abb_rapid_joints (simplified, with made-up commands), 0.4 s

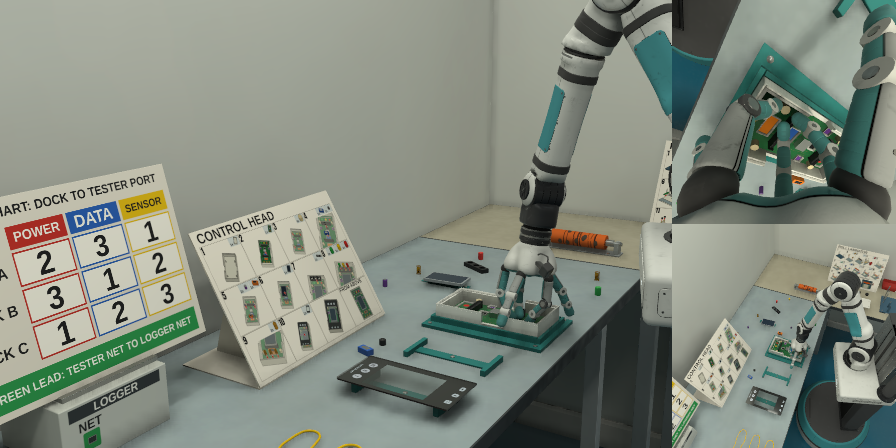R joints 29 24 140 33 16 -29, 373 -131 48, 11 11 -99, 84 -54 3, 21, tips 0 -17 148, 106 -35 135, 11 15 147, -12 16 147, -105 -35 135. Torso joints 700. Base. Camera 214 1349 616, 34 -91 -25, -94 -34 -3
MoveAbsJ [29.4,23.6,140.4,33.1,16.2,-28.7], v10, fine, tool0;
g_MoveTo 20.5;
Set_thumb [0.0,-16.8,147.5];
Set_index [105.9,-34.6,134.8];
Set_middle [10.6,14.9,147.1];
Set_ring [-12.0,15.7,147.0];
Set_little [-105.5,-34.6,134.9];
Set_torso [699.5];
Set_base [0.0,0.0,0.0];

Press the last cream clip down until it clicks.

MoveAbsJ [29.4,23.2,140.4,32.3,16.6,-28.0], v10, fine, tool0;
g_MoveTo 18.0;
Set_thumb [0.0,-16.8,146.5];
Set_index [110.9,-35.6,130.8];
Set_middle [9.6,14.1,147.1];
Set_ring [-10.1,13.8,147.3];
Set_little [-110.5,-35.6,130.9];
